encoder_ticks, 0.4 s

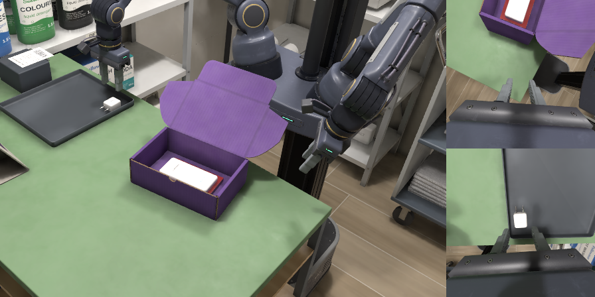R joints 35 30 18 96 -35 53 -2, 452 -388 89, 0 0 -100, 6 -100 0, 47. L joints 18 18 5 109 1 50 -81, 420 250 147, 7 -37 -93, -91 -40 9, 34. Torso joints 584. Base. Camera 1268 599 881, -64 -44 -63, -62 78 8
2446,2386,2253,3141,1646,2656,2023,47,2255,2248,2100,3283,2063,2622,1127,34,584,0,0,2048

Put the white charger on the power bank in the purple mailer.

2445,2415,2237,3147,1630,2622,2039,47,2255,2249,2100,3283,2063,2622,1127,34,584,0,0,2048
